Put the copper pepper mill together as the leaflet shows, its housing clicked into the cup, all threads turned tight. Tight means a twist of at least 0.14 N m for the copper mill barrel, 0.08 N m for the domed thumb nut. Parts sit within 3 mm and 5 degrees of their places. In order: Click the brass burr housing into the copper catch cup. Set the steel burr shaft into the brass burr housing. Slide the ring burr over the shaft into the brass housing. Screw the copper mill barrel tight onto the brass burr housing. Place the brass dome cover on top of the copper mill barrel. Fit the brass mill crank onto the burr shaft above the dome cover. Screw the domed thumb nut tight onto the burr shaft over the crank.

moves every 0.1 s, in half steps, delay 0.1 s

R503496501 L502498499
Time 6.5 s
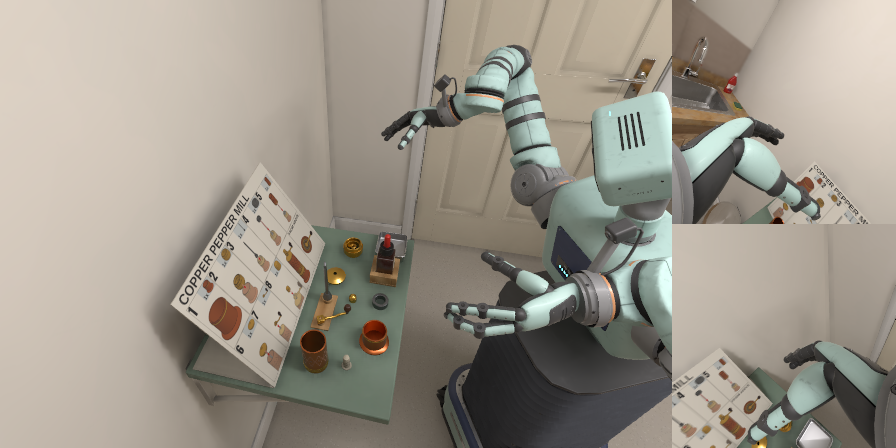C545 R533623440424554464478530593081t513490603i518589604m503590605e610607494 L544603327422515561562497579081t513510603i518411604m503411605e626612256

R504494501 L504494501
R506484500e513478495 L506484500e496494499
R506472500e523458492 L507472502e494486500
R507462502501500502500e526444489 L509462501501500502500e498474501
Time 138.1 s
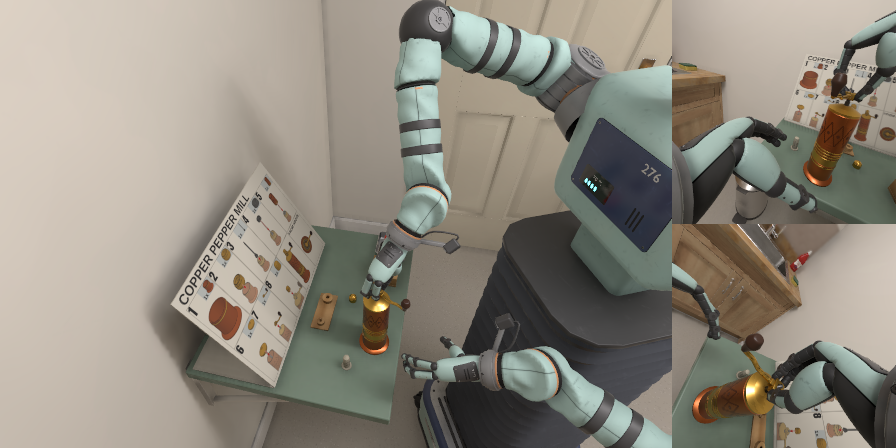C545 R520661366488599508428497430011t513527604i520550606m505551605e541562427 L542682346462557573589500546076t512505605i520417605m505416605e638659278

Re501498492
hold
hold
hold
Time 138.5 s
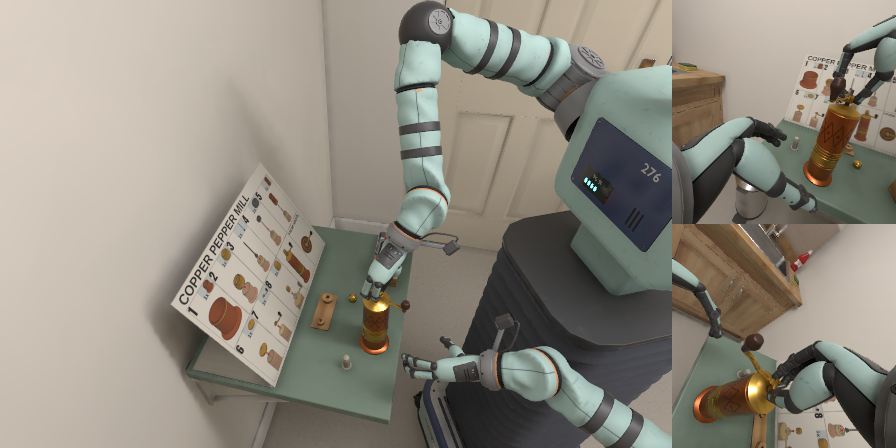C545 R520662366488599508428497430011t513527604i520550606m505551605e541562427 L542681346462557573589500546076t512505605i520417605m505416605e638659278

Rt501510497i499494498m500496499
Rt500499500i500499500m500499500
Ri500501500m500501500
Rt500499500i500502500m500502500
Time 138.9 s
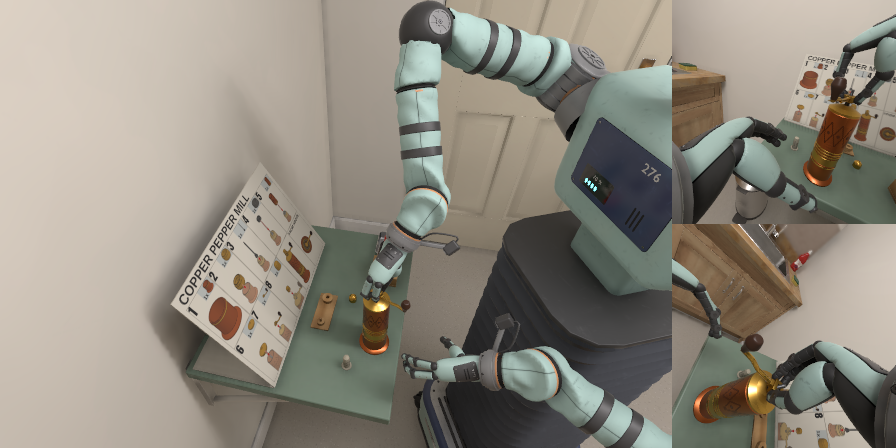C545 R520662366488599508428497430013t513525604i520550606m506551605e541562427 L542682346462557573589500546076t512505605i520417605m505416605e638659278

Rt500499500i500503500m500503500
Rt500498500i500503500m500503500
Rt500492500i500510500m500508500
Rt500492500i500510499m500508500
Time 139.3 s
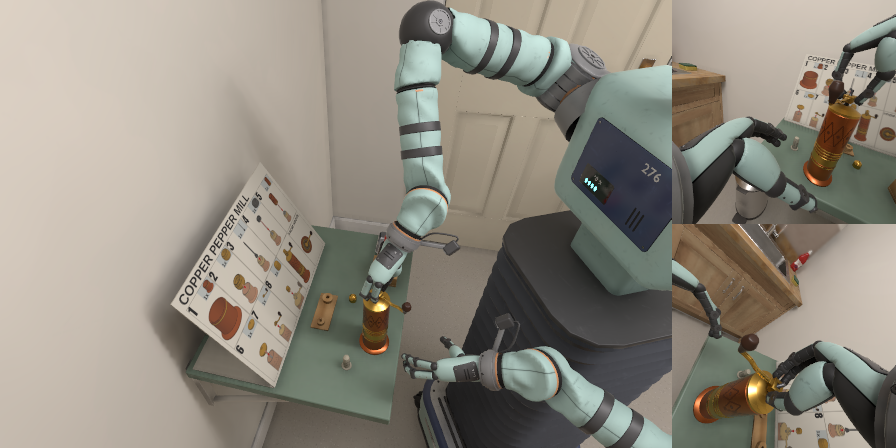C545 R520662366488599508428497430018t513524604i520553606m506554605e541562427 L542682346462557573589500546076t512505605i520417605m505416605e638659278

Rm500507500
hold
Rt501500500i500499500m499500500 L502496502t500499500m500501500
R502484502t500498500i500501500m500502500 L502484502502498500500t500493500i500506500m500506500
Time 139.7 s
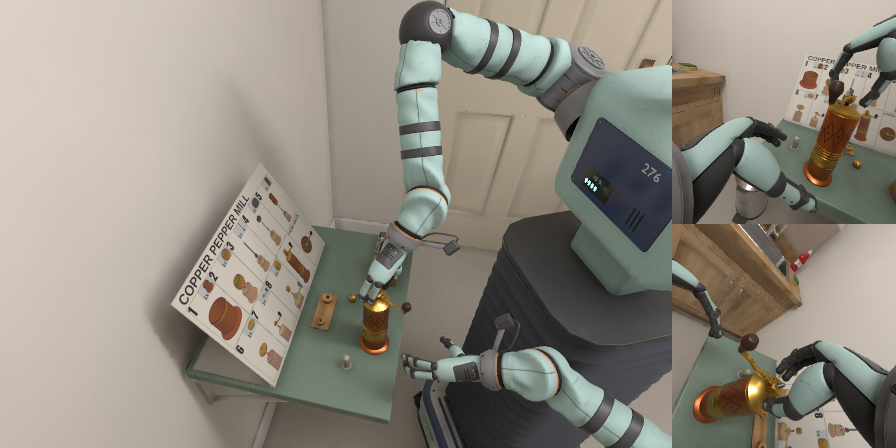C545 R520662366488599508428497430033t513517604i520563605m506562605e541562427 L542681346462557573589500546076t512505605i520417605m505416605e638659278

R502464502 L500466502502494502500t500488500i500511500m500512500
R500456506500498502500 L500444502504488504500t500489500i500511500m500512500
R499460512500494500500 L500428502506482506500t500490500i500510500m500512500
R492474529500488498500 L500422504508480505500t500489500i500511500m500512500e505520538
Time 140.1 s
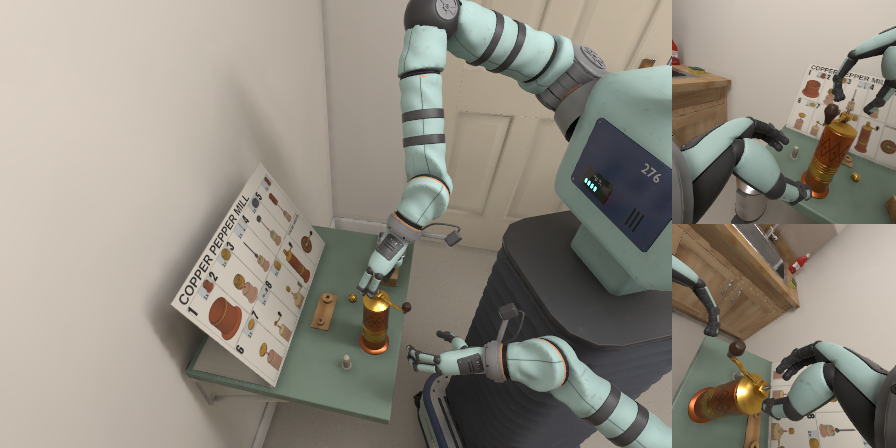C545 R520655367487599508429497429036t513515604i520563605m506564605e543557428 L542673346457555572586500552054t513494605i520427606m505427605e639660280

R484488545502480498500 L500422504509478507500t500497500i500504500m500501500e499520542
R476498558502472496500 L498432506508482505500t501489499i500504500m500505499
R475498566500468496500 L496442506506486504500t500499500i500503500m500503500
R477502566500464496500 L494456506502492504500t500497500i500505500m500505500
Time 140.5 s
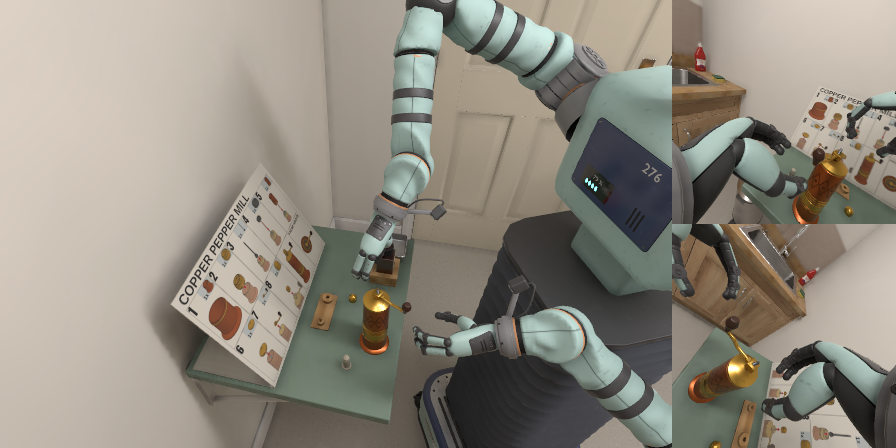C545 R516653377488599507442499418036t513515604i520563605m506564605e545554438 L541657346445548568577499563039t513486605i520434606m505434605e639665289

R479508560500462494500 L495472508502496502500t500493499i500505499m500504499
R482520550500464494500 L496486506t500500499i500502500m500501500
R485532539502464496500 L500494502500498502500t500499500
R488542529502464496500
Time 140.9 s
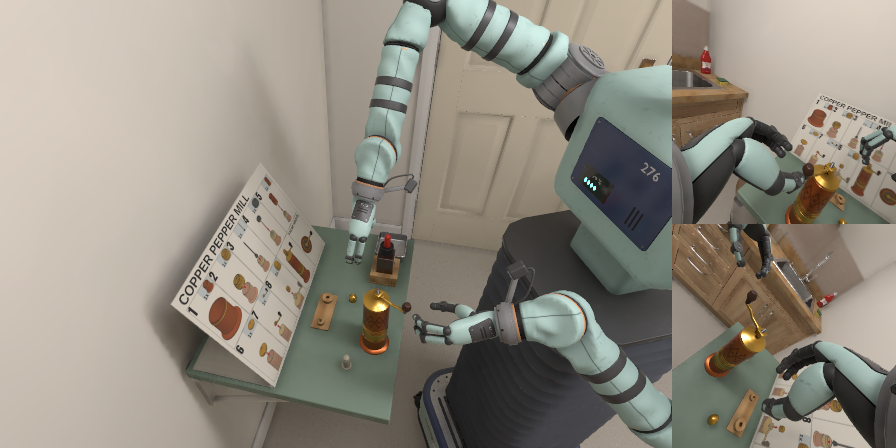C545 R511657389491600503467500406036t513515604i520563605m506564605e546556450 L540652347442547567575499566031t513482604i520439605m505438605e636666295

R494548521500464494500
R497552514500464494500
R499554508500464496500
R500558504500464496500
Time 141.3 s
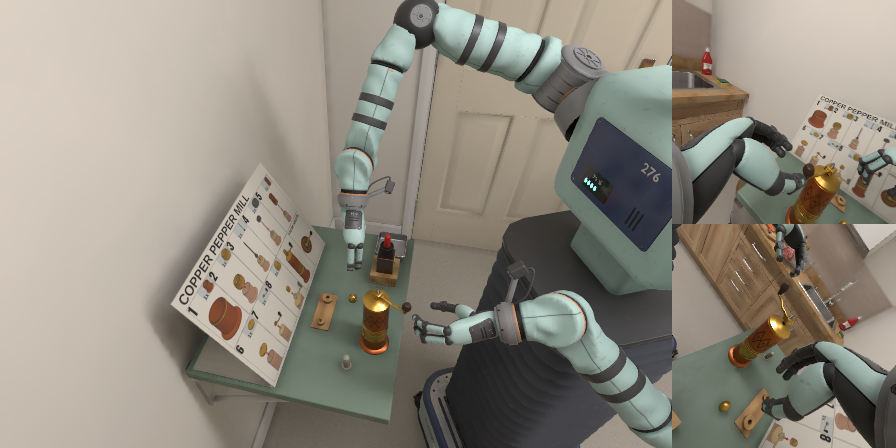C545 R509668394494600501495501400036t513515604i520563605m506564605e542566451 L540652347442547566575500566032t513483605i520438606m505438605e637667295

R500560504500464496500
R500564504500464496500
R500570504502464496500e488582481
R500568504502472496500e493584485
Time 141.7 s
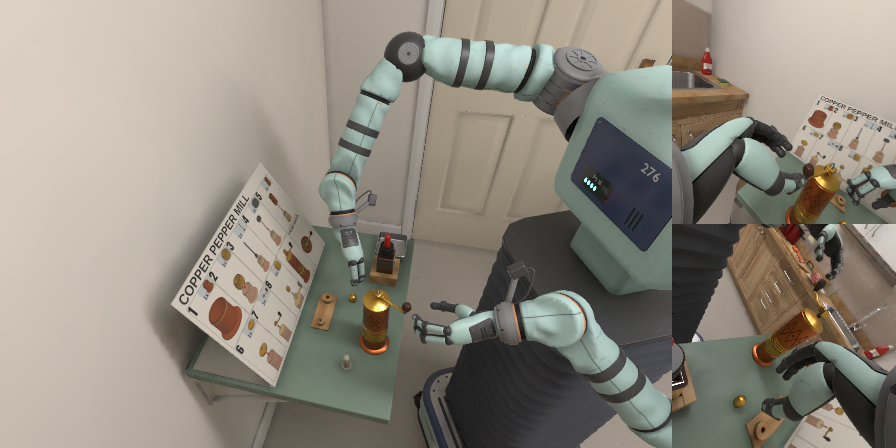C545 R509683395498600500523500403036t513515604i520563605m506564605e538581447 L540652347442547566575500566032t513483605i520438606m505438605e637667295

R500562504500480498500
R502552502500488500500
R502538502500496500500
R502522500
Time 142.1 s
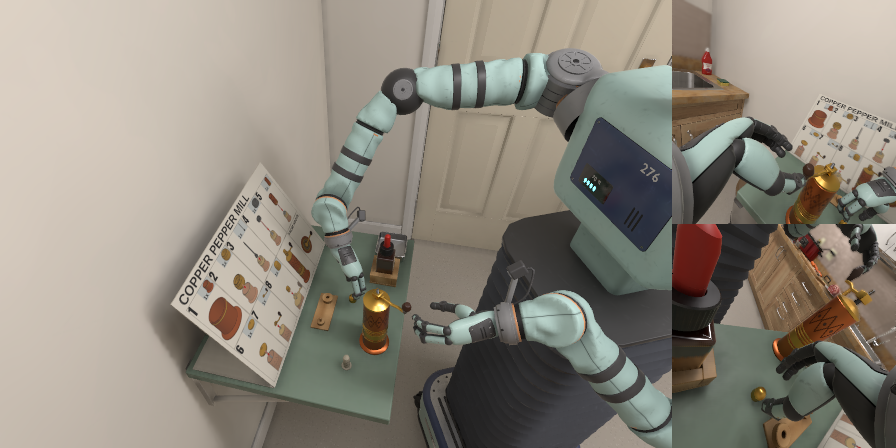C545 R509696395500600500536500407036t513515604i520563605m506564605e537597443 L540652347442547566575500566032t513483605i520438606m505438605e637667295

hold
hold
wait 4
R502496498
hold
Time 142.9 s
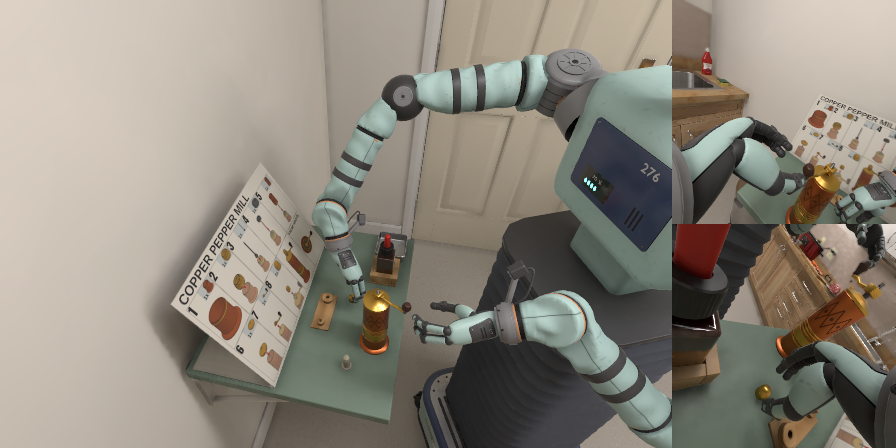C545 R509698395500600500536500407036t513515604i520563605m506564605e537600443 L540652347442547566575500566032t513483605i520438606m505438605e637667295

hold
R502508502
R502520502
R502526502
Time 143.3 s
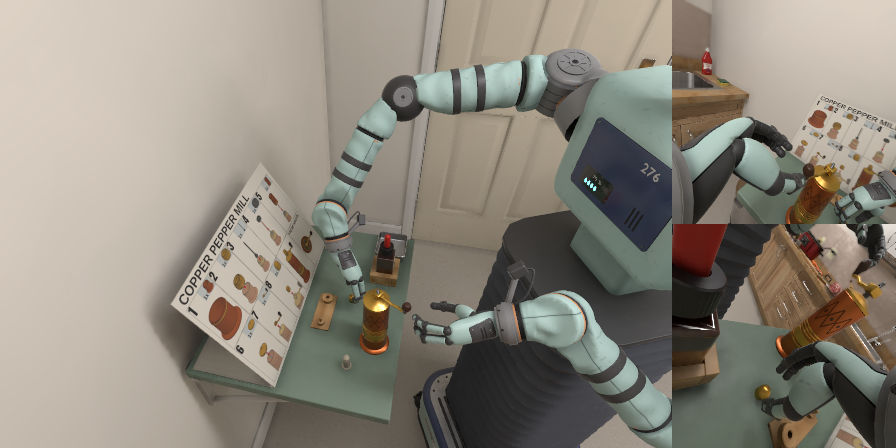C545 R509699395500600500536500407036t513515604i520563605m506564605e537601442 L540652347442547566575500566032t513483605i520438606m505438605e637667295

R502526500
R502520500
R502514500
hold
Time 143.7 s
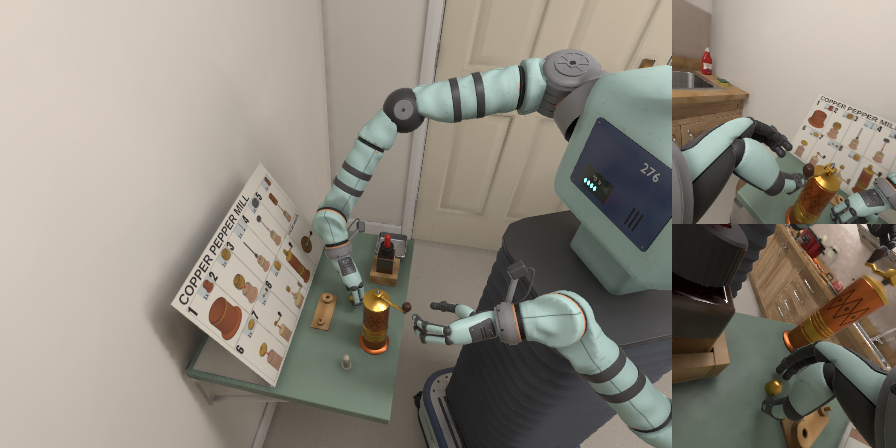C545 R509705395500600500536500407036t513515604i520563605m506564605e538606441 L540652347442547566575500566032t513483605i520438606m505438605e637667295

hold
hold
Rt500505500i500495500m500495500
hold
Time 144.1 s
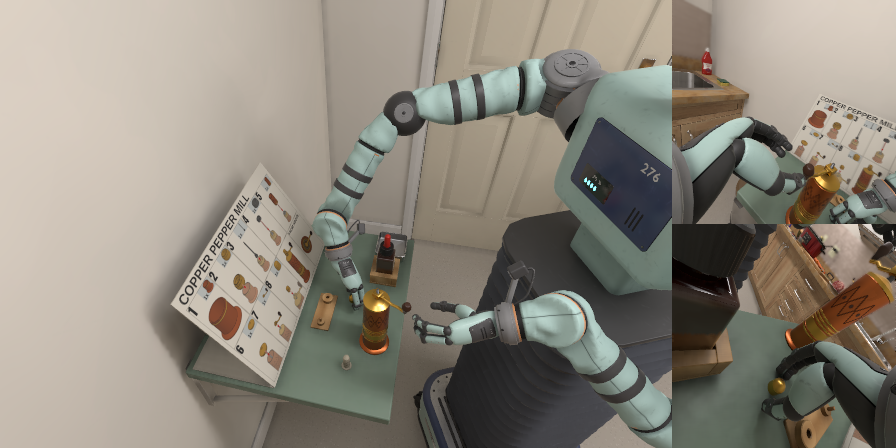C545 R509706395500600500536500407036t513515604i520563605m506564605e538607440 L540652347442547566575500566032t513483605i520438606m505438605e637667295

Rt500505500m500495500
Rt500504500i500496500m500495500
Rt500504500i500496500m500495500
Rt500504500i500496500m500495500
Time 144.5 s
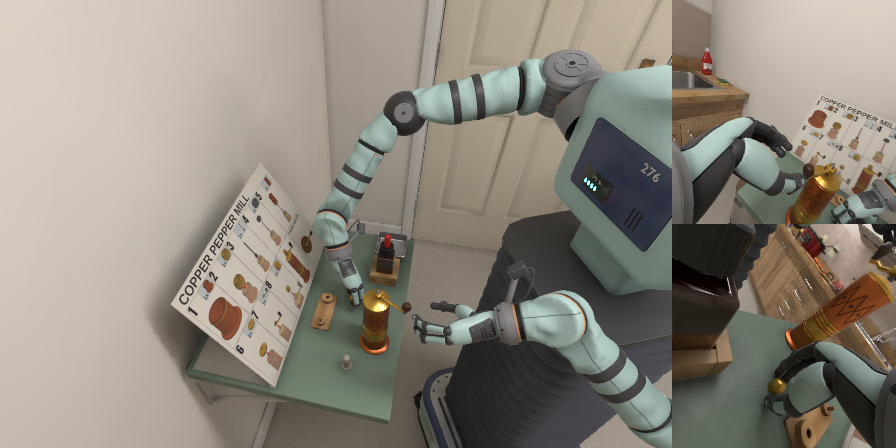C545 R509706395500600500536500407024t513521604i520558605m506557605e538607441 L540652347442547566575500566032t513483605i520438606m505438605e637667295

Rt500504500i500496500m500495500
Rt500504500i500496500m500495500
Rt500504500i500496500m500495500
Rt500504500i500495500m500495500
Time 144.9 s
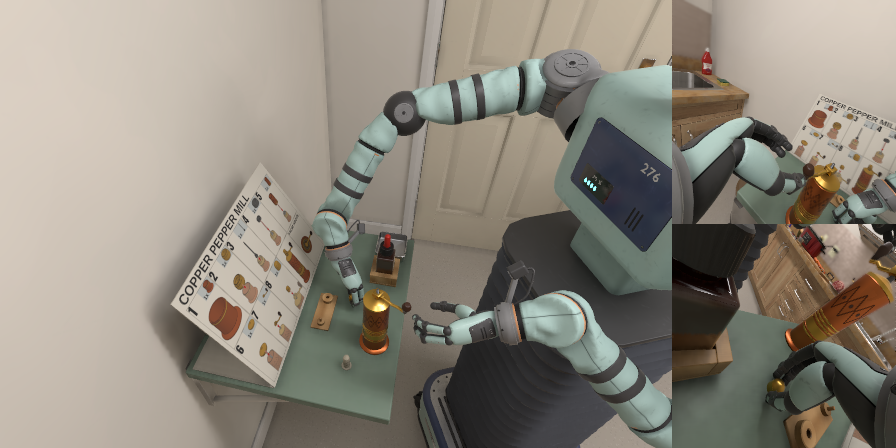C545 R509706395500600500536500407015t513525605i520553605m506552605e538607441 L540652347442547566575500566032t513483605i520438606m505438605e637667295

Rt499500500i500495500m500500499
Rt500503499i500499500m500498499
Rt500508498i499499499m500497498
Rt501512496i499498498m499495498
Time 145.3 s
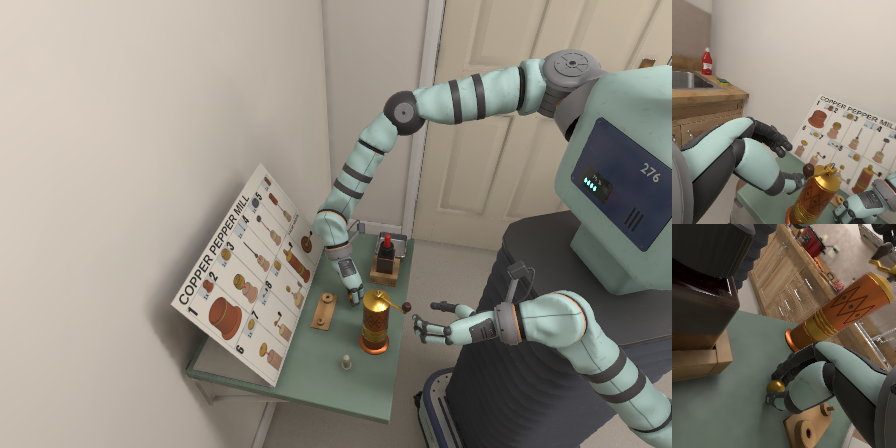C545 R509706395500600500536500407014t513524605i521551606m506551605e538607441 L540652347442547566575500566032t513483605i520438606m505438605e637667295

Rt501509498
Ri499496499
hold
hold
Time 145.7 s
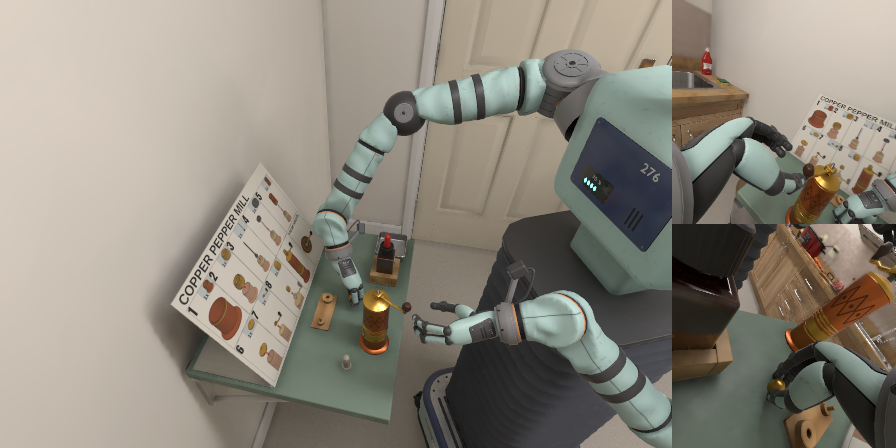C545 R509706395500600500536500407012t513526604i520551605m505550605e538607441 L540652347442547566575500566032t513483605i520438606m505438605e637667295

hold
R502480500 L491504511
R502458500500498500500 L482512522
R504438500500492500500 L478516526
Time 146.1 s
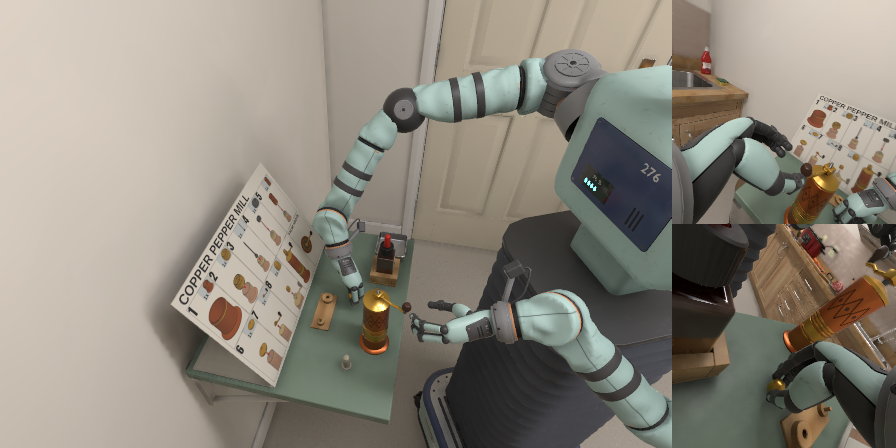C545 R509703395500600500536500407012t513526605i520551605m505550605e538606441 L538653349442547566575500566032t513483605i520438606m505438605e636667296

R504422498500486500500 L480516526500502500500e477500512
R504406494500478500500e497436508 L484512521e479500508
R506396494500472500500t500509497i499495498e498432504 L491508515e487500509
R506392494500468498500t500511497m500495498e502434502 L499502510
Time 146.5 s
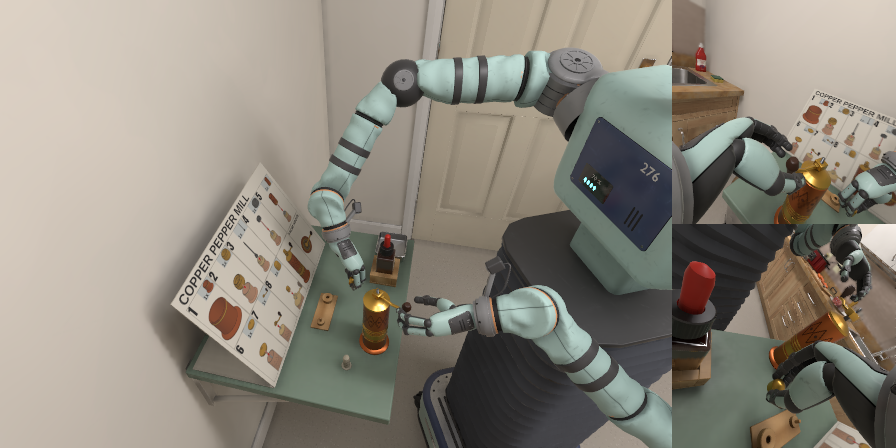C545 R509686395499600500548500412012t513526605i520551605m505550605e537592444 L534657354442547567576500566032t513483605i520438606m505438605e632667299

R506392494500464498500m500494498e504442500 L507496508
R505394492500464498500 L510494505
R505398490500464498500 L508494505
R510412479500468500500 L506496504
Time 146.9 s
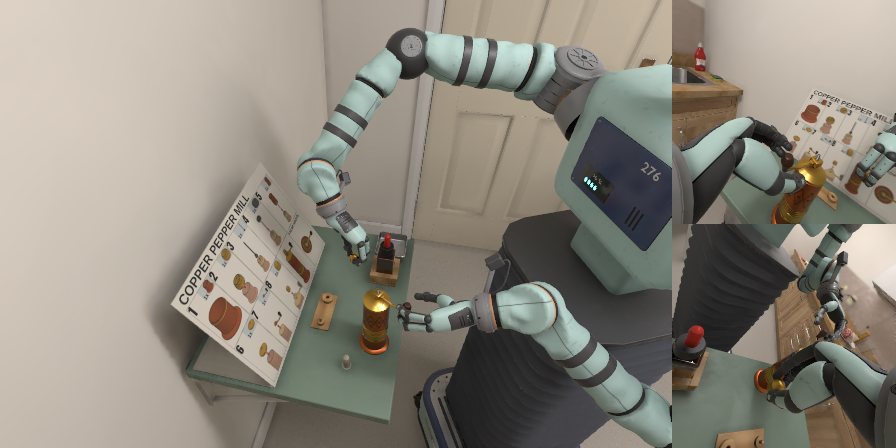C545 R509663393500600499569500427011t513527604i520551605m505550605e538578444 L534657356442547567576500566032t513483605i520438606m505438605e632668301

R515426465500470500500
R524448448500472498500
R529466434500476498500
R531482429500478500500t500507498i500497499m500496499
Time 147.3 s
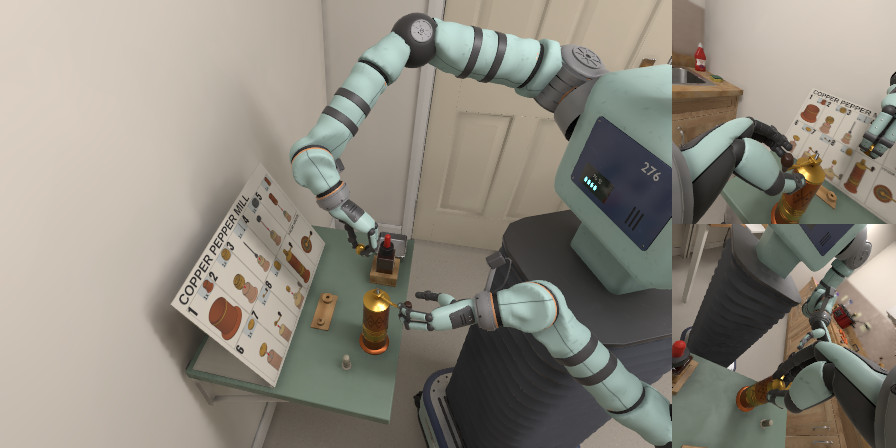C545 R513650384500600499583499444011t513527604i520551605m505550605e539570438 L535657356442547567576500566032t513483605i520438606m505438605e632668301

R531494431500480500500
R527498442500486500500t500508498i499496499
R522500454500490500500i499496499m500495498
R516510469498492500500t499507498
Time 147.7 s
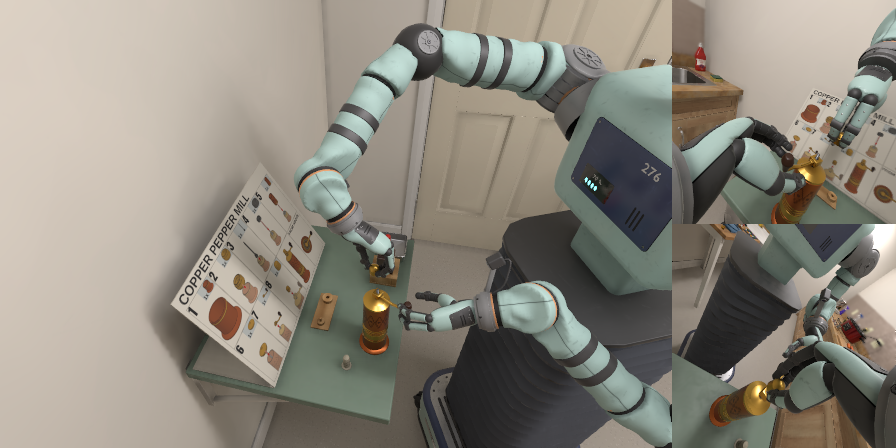C545 R518649371500600499589499455011t513527604i520551605m505550606e539570426 L535657356442547567576500566032t513483605i520438606m505438605e632668301

R511522483
R506524494
R502522500
R502512502
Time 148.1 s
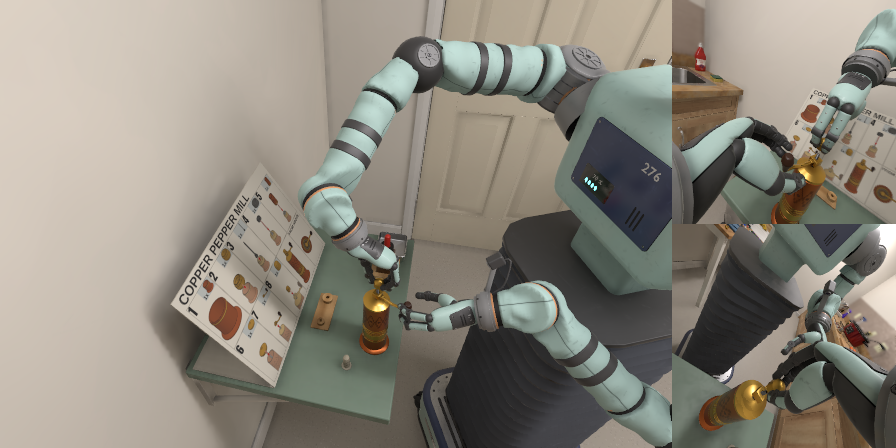C545 R520654366501600499591499458012t512526604i520551605m505550606e538574422 L535657356442547567576500566032t513483605i520438606m505438605e632668301

R502502502
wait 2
R502498502500498500500
hold
L500498502
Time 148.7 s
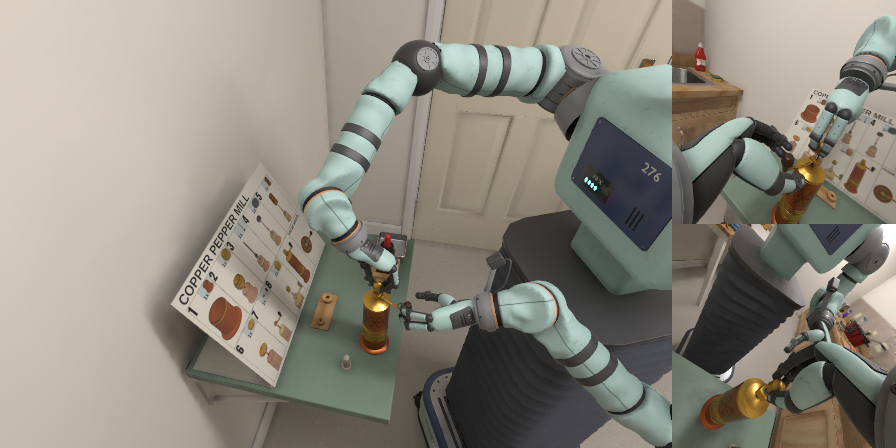C545 R520655366501600499591499459012t512526604i520551605m505550606e538575421 L535657356442547567576500566032t513483605i520438606m505438605e632668301

R502496500
L502498502
hold
hold
R502498502496500500500
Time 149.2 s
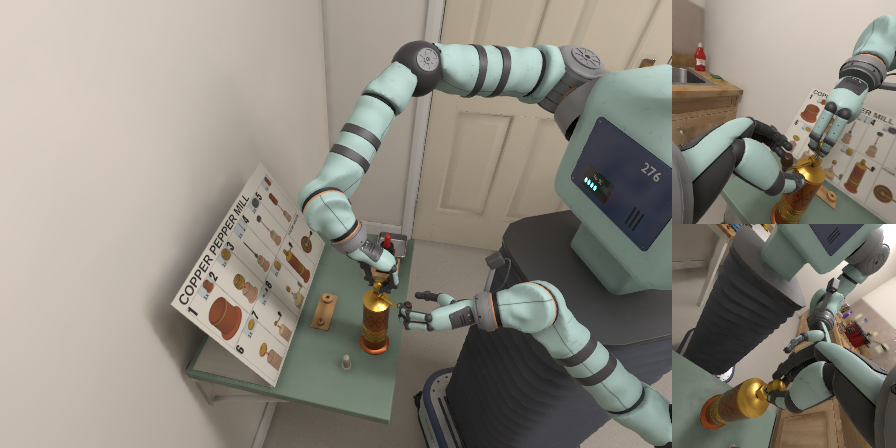C545 R520655366501600499591499459012t512526604i520551605m505550606e538575421 L535657356442547567576500566032t513483605i520438606m505438605e632668302

R502500502494500498500
R502502502
R502502502498500500500
R502502502
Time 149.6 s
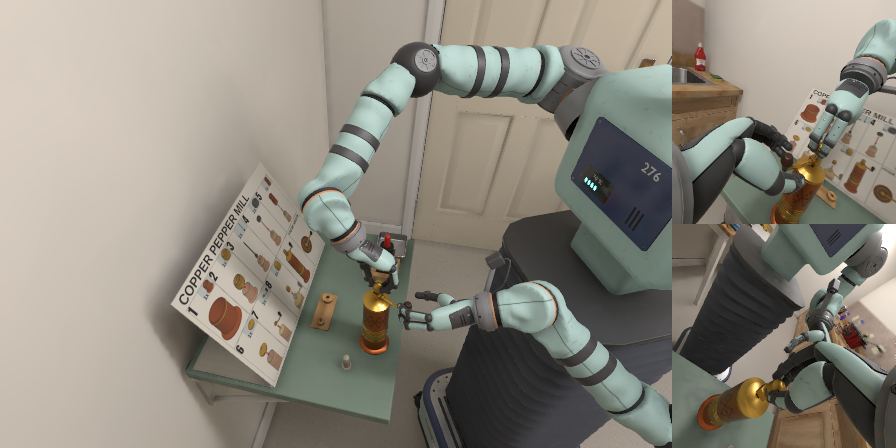C545 R520656366501600496591497459012t512526604i520551605m505550606e538576422 L535657356442547567576500566032t513483605i520438606m505438605e632668302

R502502502
R502502500t501508498
R504502500
R504502502
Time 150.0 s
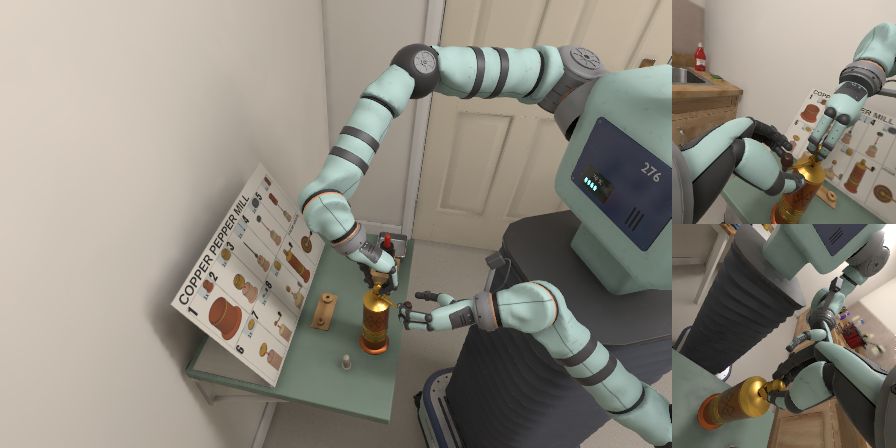C545 R520657366501600495591497459012t512526605i520551605m505550606e538577422 L535657356442547567576500566032t513483605i520438606m505438605e632668302

R502502502
hold
R502498500
hold
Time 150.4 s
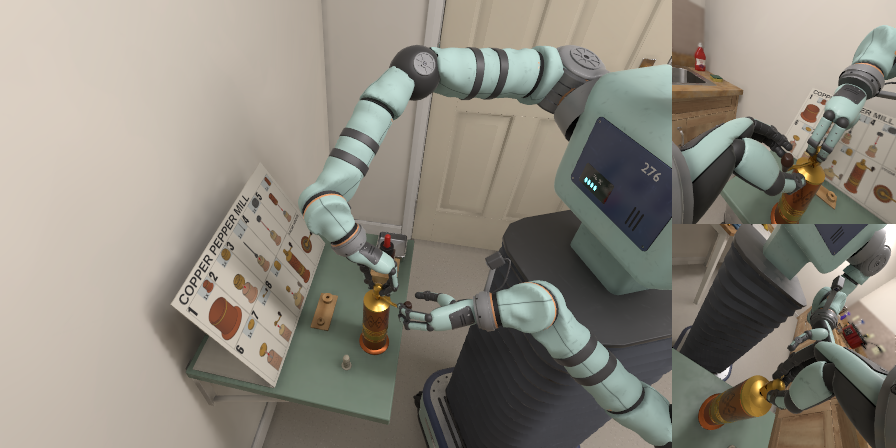C545 R520658367501600495591497459012t513526605i520551605m505550606e538578422 L535657356442547567576500566032t513483605i520438606m505438605e632668302

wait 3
R502498502
hold
R504498502
hold
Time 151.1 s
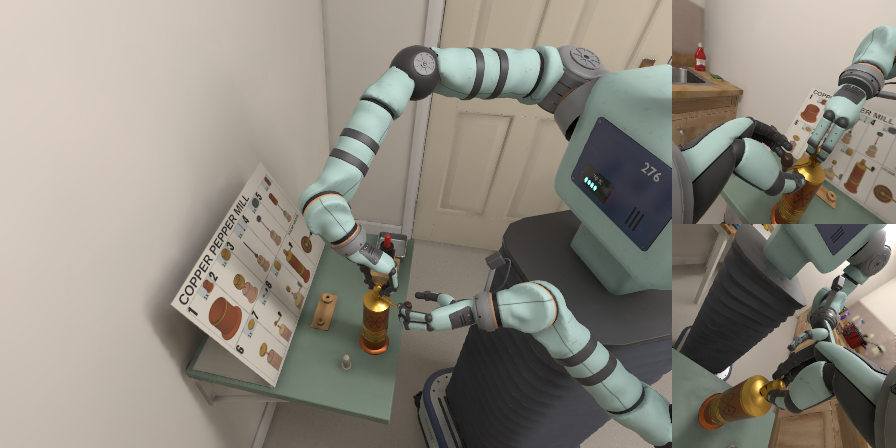C545 R520658367501600495591497459011t513526605i520551605m505550606e538578422 L535657356442547567576500566032t513483605i520438606m505438605e632668302

hold
hold
R502498502500542500500t500509497m500495497e498484530
R502498502500582500500i499496499m500494497
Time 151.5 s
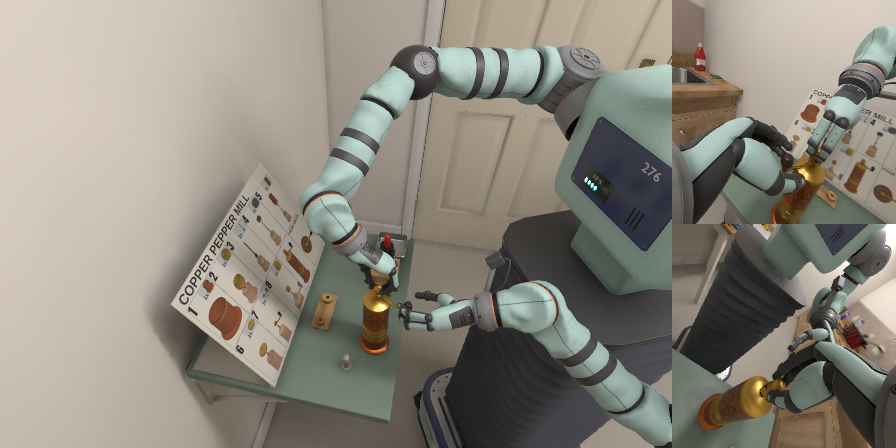C545 R520658366501600495589497455011t513526605i520551605m505550606e538578423 L535657356442547567576500566032t513483605i520438606m505438605e632668302

R504498504500596500500t501511497i499495499
R504498502498600500500t501512496i499494498m500493497
R504498500498600500500t502513496
R504496500500600500500
